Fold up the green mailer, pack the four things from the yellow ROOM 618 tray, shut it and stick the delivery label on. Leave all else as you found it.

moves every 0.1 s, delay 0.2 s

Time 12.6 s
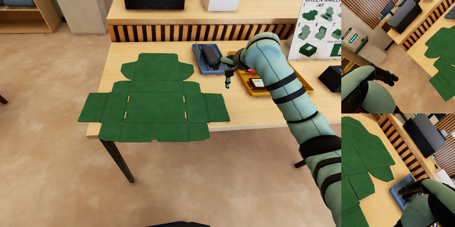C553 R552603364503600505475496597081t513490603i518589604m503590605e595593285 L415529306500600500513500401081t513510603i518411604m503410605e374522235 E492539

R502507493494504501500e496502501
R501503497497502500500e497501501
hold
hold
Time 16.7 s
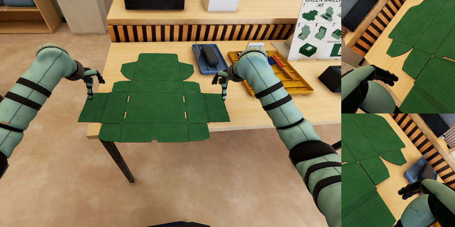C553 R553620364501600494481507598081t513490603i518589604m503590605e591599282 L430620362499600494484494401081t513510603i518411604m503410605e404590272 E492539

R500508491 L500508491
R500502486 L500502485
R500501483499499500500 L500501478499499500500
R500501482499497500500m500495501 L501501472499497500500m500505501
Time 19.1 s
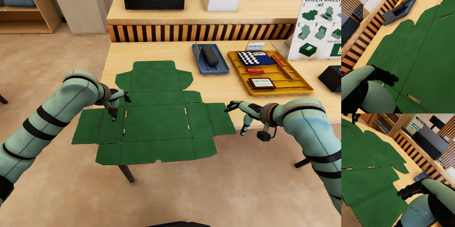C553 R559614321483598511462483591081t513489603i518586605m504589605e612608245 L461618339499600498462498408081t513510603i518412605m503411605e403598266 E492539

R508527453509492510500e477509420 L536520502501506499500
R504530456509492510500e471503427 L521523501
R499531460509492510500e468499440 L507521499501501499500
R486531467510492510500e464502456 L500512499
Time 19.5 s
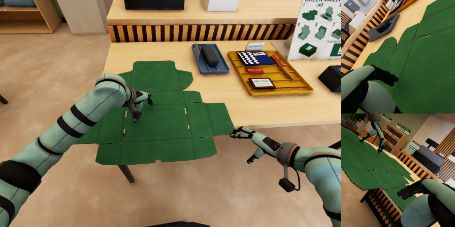C553 R561626299464591523455462581081t513489603i517585605m504590605e602614202 L479625340499600499450499413081t513511603i518412605m503411605e416601271 E492539

R474533475510492510500e462507472
R465532484509492510500e463511487
R460529490509491510500 Lm501501502
R456523493509491509500e480510503 Lm502500502
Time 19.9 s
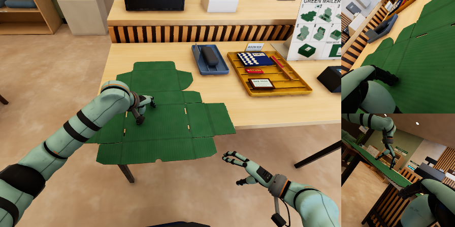C552 R551640289448580531454443568081t513489603i517585605m504590605e585617189 L480627341501600502450502414081t513511603i518412605m503410604e417602271 E492539

R453518495509492509500e493507507
R452512497509492510500e500507513
R451506499509492509500e499509517
R451501502509492509500e494512521
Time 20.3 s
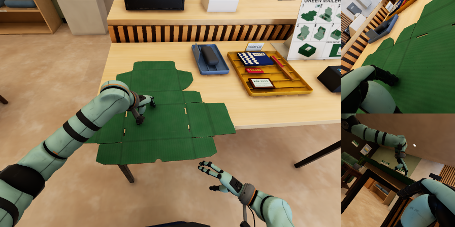C552 R530649286433566534456428553081t513489603i517585605m504590605e579620192 L480627341501600503450503414081t513511603i518412605m503411605e417603271 E492539

R451498506509492509500e495513526 Lm501500502
R456497518506494506500e497514536
R465498527503497502500e500513541 Lt499499500
R480498520e503508528 Lm501499501
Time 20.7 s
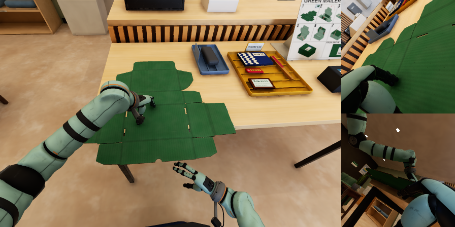C552 R511649289423553534461417540081t513489603i517585605m504590605e577625199 L480627341501600503450503414081t513511603i518412605m503411605e417603271 E492539

hold
hold
Lt499498501
hold
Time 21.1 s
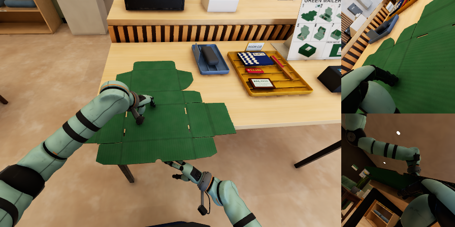C552 R503648295422552534461416538081t513489603i517585605m504590605e577628210 L480627341501600503450503414081t513511603i518412605m503411606e417603271 E492539

hold
R501500502
hold
R500500501 Lm501499500
hold
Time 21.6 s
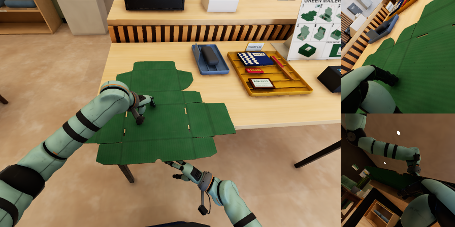C552 R504649296422552534461416538081t513489603i517585605m504590605e577628211 L480627341501600503450503414081t513510603i518412605m503410606e417603271 E492539

hold
hold
R501483498495500500500
R501468496491499500500 Lm501499501
R501468496489499500500
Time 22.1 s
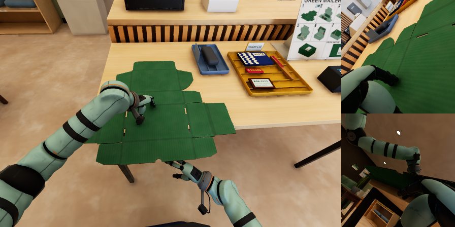C552 R504649296422552534461416538081t513489603i517585605m504590605e577628211 L480627341501600503450503414081t513511603i518412605m503410605e417603271 E492539

R500472499488500500500
R499475503488500500500m501504499
R499478505489500500500m500505499e543477549
R498477507489500501500m500506499e515491525
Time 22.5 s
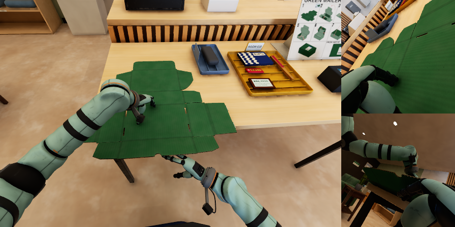C552 R503637294422558524460424552081t513489603i517585605m503586606e593624217 L480626341500600501450501413081t512512603i518412605m503411605e417602271 E492539

R498477509488500501500m500506498e484511496 Lt501497501
R499482512487502500500m501506498e476516493 Lt501496501m502498500
R499485515487502499500m500506498e478512502
R498486516486502499500m500506498e480510509
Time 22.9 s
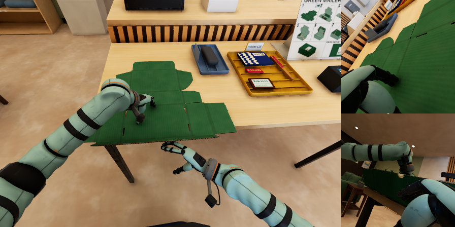C552 R503628296421560513461434564081t513489603i517585605m503587606e599621227 L480626341500600500450500413081t512512603i518412605m503410605e417602272 E492539

R498489515484503499500
R497491514483504499500 Lm502502501
R497491514482504499500m499508497
R497494514481505499500 Lm502504502
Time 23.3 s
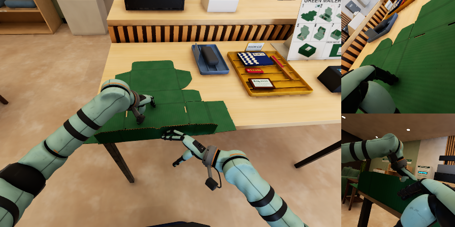C552 R502622303422563501463453580081t513489603i517586605m504587606e590626231 L480627341500600501450501413081t513509603i518412605m503407604e417602271 E492539

R497496514482506499500m498508498
R497498514483505499500 Lm502505502
R497501513484505499500 Lt499499500m502506502
R498502510489504499500m497507498 Lt499499499m502507502
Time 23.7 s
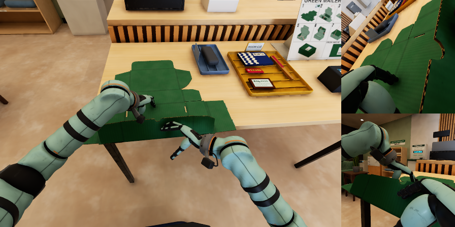C552 R501620307422562491469474591081t513489603i517586605m505589605e586627238 L480627341501600502450502413081t514509603i518412605m503407605e417602271 E492539

Lm502507502
R504499498497503502500m496509498 Lt499497500m502508502
R510496491496507506500m496510499 Lm502509502
R512496485496509508500m496508499e496506465 Lm502510502
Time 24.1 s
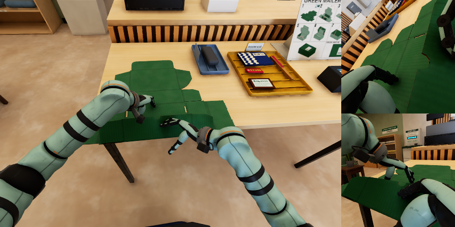C552 R500620311422561486473488596081t513489603i518586605m505587605e583627243 L480627341501600502450502413081t513509603i518412605m503407605e417602271 E492539

R511497482496509509500e493505459 Lm502510502
R513500483495509510500m497502500e495502458
R517503484495509510500m498501500e499498458 Lm502511502
R523506486496509510500m499500500e504494458 Lm502512502
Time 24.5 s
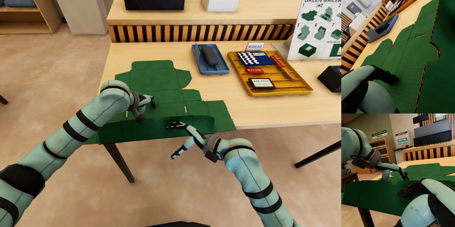C552 R505617304413549494488491599081t513489603i518586605m502595604e582629225 L480627341501600502450502413081t514509603i518412605m503407605e417602271 E492539

R528508489496509510500m500499500 Lt498497501
R533510491496508509500m500498500 Lm502513502
R536511492497507508500m501497500 Lm502513502
R534511494498506506500m502497501 Lt498496500m502513502
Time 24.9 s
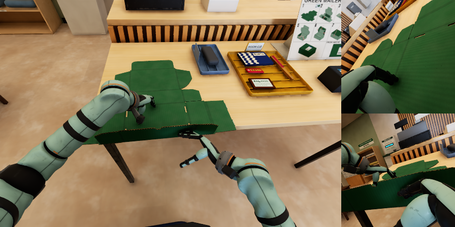C552 R515619299406535504503496600081t513489603i518586605m501594605e587624208 L480627341501600502450502413081t513509603i518412605m503408605e417602271 E492539

R529511495498504504500m502497501e519485485 Lm502514502
R518507497499502502500
R507502499 Lm502514502
R501500500
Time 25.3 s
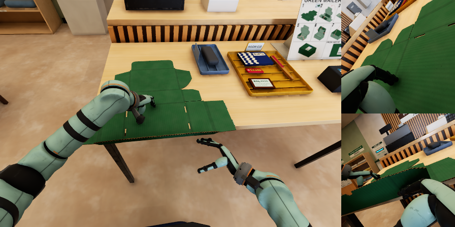C552 R528623297405528510510499599081t513489603i518586605m503591605e594619201 L480627341501600502450502413081t513509603i518412605m503409605e417602271 E492539

hold
Lm501514502
hold
hold
R498499499 Lt500498501m501515503
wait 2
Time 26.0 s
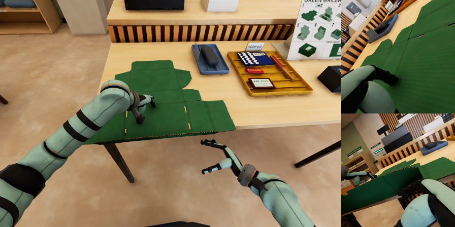C553 R530624297404528510511500599081t513489603i518586605m503590606e595618200 L480627341501600502450502414081t512508602i518412605m504409605e417602271 E492539

hold
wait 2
R510497509500498500500
R518494518500497500500 Lt501498500
R515491519500497500500
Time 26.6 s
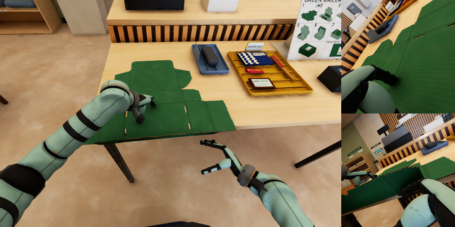C553 R530624296404528510511500599081t513489603i518586605m503590606e595618200 L480626341501600502450503414081t512508603i518412605m504410605e417602271 E492539

R507489516500498499500
R503489516 Lm501514501
R502489518500500498500i501504499
R500493520500499498500i501506498
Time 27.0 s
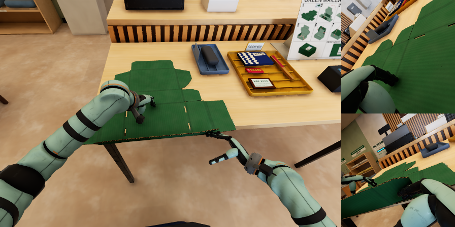C553 R536621304404528506506500600081t513489603i517585605m503590606e603615210 L480626341501600503450503414081t513507603i518412605m504411606e416602271 E492539

R497496520500498498500i501507498e500504525
R493499519500498497500i501506498
R489500518500498497500 Lm501513502
R484501515500498497500
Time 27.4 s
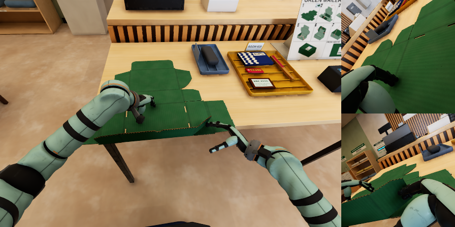C553 R536619313405531504504500600081t513489603i518589604m503590606e605617223 L480626341501600502449502414081t513507603i518412605m504411605e416602271 E492539

R479501513500498496500 Lm501512502
R478501509500497496500
R479501504500496497500i500499500 Lt502499501
R480499499500494499500 Lm500512502
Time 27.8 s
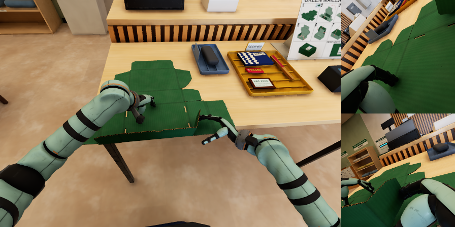C553 R530620319406535501501500600081t513489603i518592603m503590606e603618231 L480626341501600502449502414081t513507603i518412605m504411605e416602271 E492539

R481497494500493500500 Lt502499500
R483495489500492499500i499498501 Lm500511502
R484494485500492499500e499500505
R485494481500495500500i499497501
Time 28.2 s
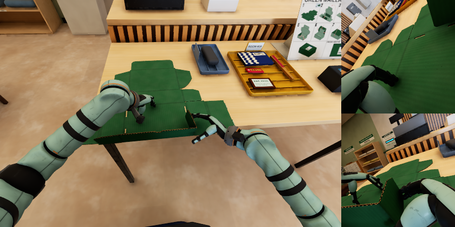C553 R521620319407537493492500600081t513489603i518592603m503590606e601619237 L480626341501600502449502414081t513507603i518412605m504412605e416602270 E492539

R487494479
R490497479i500499500 Lm500510502
R492499481m500499500
R495499489
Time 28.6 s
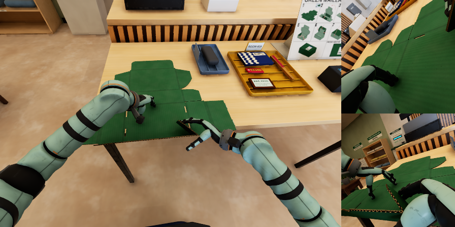C553 R515618311408538486485500599081t513489603i517589604m503590605e600620236 L480626341501600502449503414081t513507603i518412605m504411605e416602270 E492539

Ri500501500
hold
R499499500m500498500
hold
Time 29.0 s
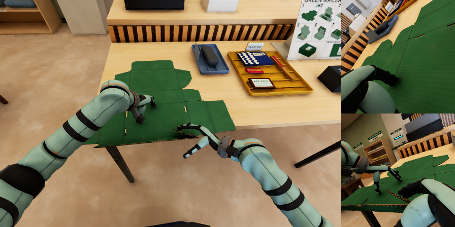C553 R513618306408537486485500599081t513489603i517590604m503591605e599621232 L480626341501600502449503414081t513507603i518412605m503411605e416602271 E492539

hold
Lm501510502
hold
Rm501498500 Lm500509502
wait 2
R500499501
R505496508
R510493515
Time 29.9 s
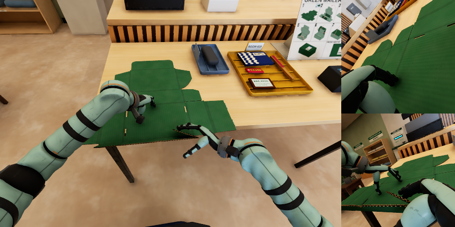C553 R513618306408537486485500599081t513489603i517589604m504589605e599621232 L480626341501600502449503414081t513507603i518412605m504411605e416602271 E492539

R515492516500502500500m499500501
R518492513500505500500
R520492508500508500500e503499492
R521494504500509500500 Lm500508501
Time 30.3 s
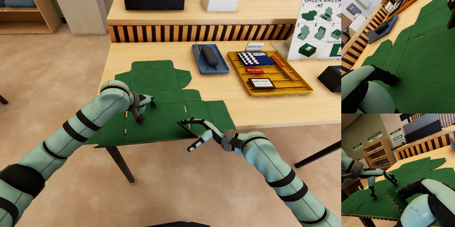C553 R517616312408538487486500599081t513489603i517589604m504589605e602619236 L480626341501600502449503414081t513507603i518412605m503411605e416602271 E492539

R520497500500507501500m500501499
R519498498500505501500
R524495498500503501500
R531492499
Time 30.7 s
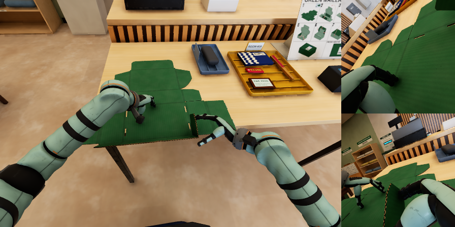C553 R526613314407537498497500600081t513489603i517590604m503589606e604617231 L480626341501600502449502414081t513507603i518412605m503411605e416602271 E492539

R534491500e520481491
R532491500e515484491 L498506498m500508502
R519493500
hold
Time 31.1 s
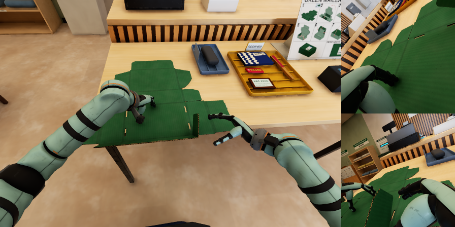C553 R539611314407536500500500600081t513489603i517590604m503590605e612611226 L480627341501600502449502414081t513507603i518412605m503411605e416602271 E492539

R499499500
Lm501508502
R499499499
hold
hold
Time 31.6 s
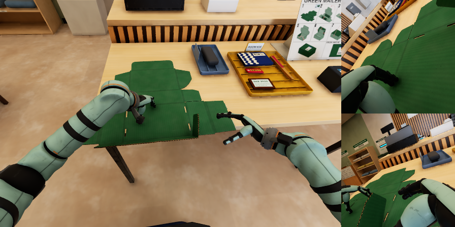C552 R545610314407536500500500600081t513489603i517590604m503590605e614608224 L480627341501600502449502414081t513507603i518412605m504411605e416602271 E492539

hold
R502499497 L501506497 B501500503
R505499493500502500500 L506506496498501501500 B503499508
R508499491500503500500 L509506495498502501500 B505498512
R509499491500502500500 L510506495498503501500t503500500 B506498513
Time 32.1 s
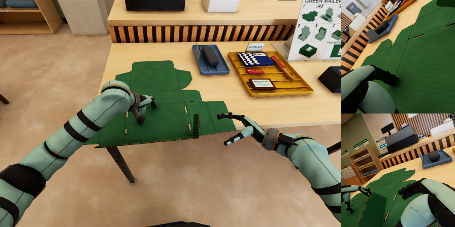C552 R545610313407536500500500600081t513489603i517590604m503590605e615608223 L481627341501600502449502414081t513506603i518412605m503410605e417602271 E492539

R507499492500502500500 L508506495 B505499511
R503499495 L504506496497501500500m500507503 B503499507
hold
hold
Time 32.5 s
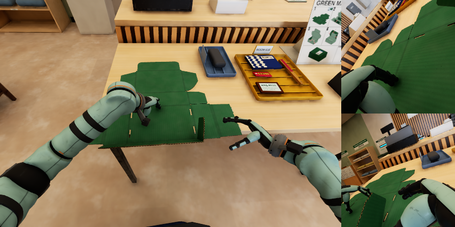C552 R549610309407536504504500600081t513489603i517590604m503590605e615607217 L485627339500600502446502416081t514507603i518412605m504411605e419603271 E492539

Lt498503501
Lt498504501
Lt498503500
Lt498502499m501507501
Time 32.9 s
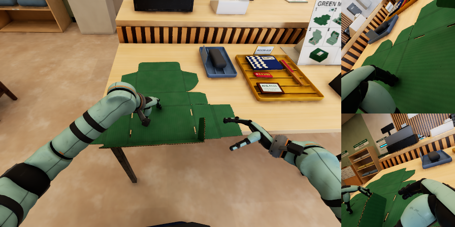C552 R549610309407536504504500600081t513489603i517590604m503590605e615607217 L486627339501600502446503416081t514509604i518412605m503410606e419603272 E492539

hold
hold
L499499500500500500500
Rt501501500 Lt499500500
Rt520513502i501507497m500504500 Lm501504501
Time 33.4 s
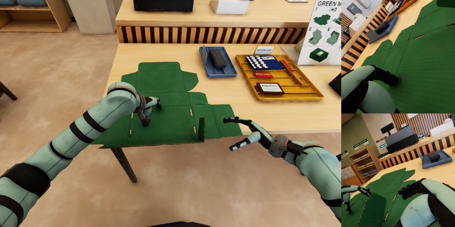C552 R549610309407536504504500600081t513489603i517590604m503590605e615607217 L486627339501600503446503416081t513511603i518412605m503411605e419603271 E492539

Rt543537495i503518490m500516497 Lm500501500
Rt548561479i504524484m500527490 Lt500499501
Rt524574464i504521484m500527487 Lm500500499
Rt493565463i502511490m500521485
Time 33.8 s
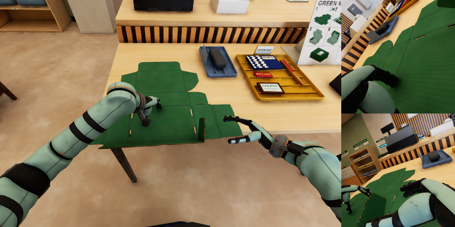C553 R549610309407536504504500600077t545511603i519602598m503601603e615606216 L486626339501600503446503416081t512511603i518412605m504414606e419603271 E492539

Rt481540475 Lt501500500m500499500
Rt487514493i500502497m500505495
Rt495503500i500493504m500496503 Lm499498500
Rt502498502i498473510m501478512 Lm499498500
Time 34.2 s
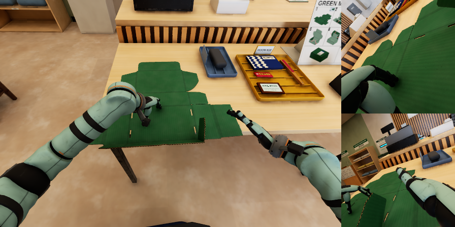C553 R549610309407536504504500600025t553584563i522617586m503627588e615606216 L486627339501600503446503416081t513511603i518412605m504413606e419603271 E492539

Rt503496503i498458506m501458511 Lm499497500
Ri498464499m501457503
Rt501498501i499478493m500468495
Rt502499500 Lt500499500
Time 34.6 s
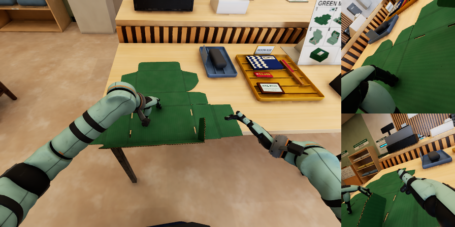C553 R549610309407536504504500600000t553583566i520582594m504594600e615606216 L485627339501600502446503416081t513511603i518412605m503411606e419603271 E492539

Rt501499501m500493497
Lm500498499
hold
R500497502499500500500 L500498497
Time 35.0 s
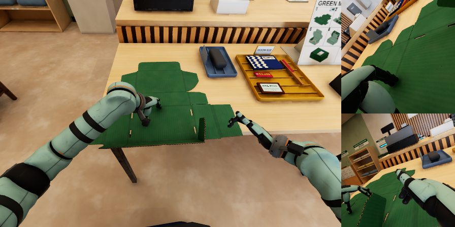C553 R549610309407536504504500600000t554581567i519568588m504571594e615606216 L485627339501600502446503416081t513510603i518412605m503410605e419603271 E492539

R501491516494497503500 L504491489499498501500m500501500
R502485530488495506500 L509486479498496501500
R503481537485494507500 L513493472
R503480538485494506500 L514503469t500501500
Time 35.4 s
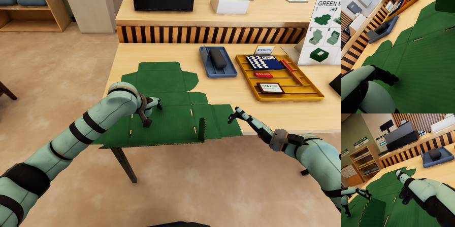C553 R550607316405532497500510600000t554581567i519568588m504570594e619603227 L488624334500600501448501414081t513510603i518412605m503410605e420603271 E492539

R503480537485495506500 L509509477499500500500
R503480537485495506500 L503511487500500500500
R503481537486495506500 L500507493507500501500
R502484537486495507500 L500502495514500502500
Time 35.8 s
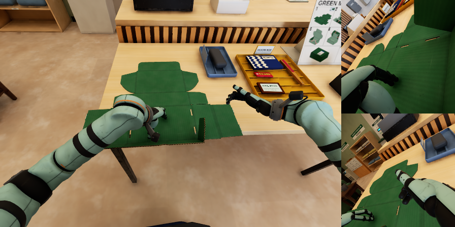C553 R551599331404520483490530595000t554581567i519568588m504570594e621597244 L492626325500600501449501414081t513511603i518412605m503410605e420606268 E492539

R500491536485495507500 L500501495517500502500
R497499535485495506500 L499501495518500501500t501499501m501501501
R494509534486495506500 L498501495519501501500m501501501
R491518533486495506500e459504543 L498502496519501501500t502498501
